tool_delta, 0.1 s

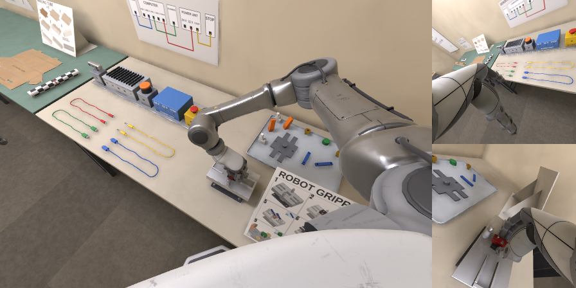R 69 632 325, 4 100 0, 88 -4 -47, 25, tips 15 30 134, 26 71 135, 7 71 135, -11 44 70. L -505 355 205, 0 100 0, 30 0 -95, 104, tips 9 10 133, 25 -112 135, 6 -113 135, -11 -113 131. Base. Camera 727, 0 81 59, 100 0 0

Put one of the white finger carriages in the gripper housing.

R501501487500500500501t500500500m500501500r500500500 L500500500
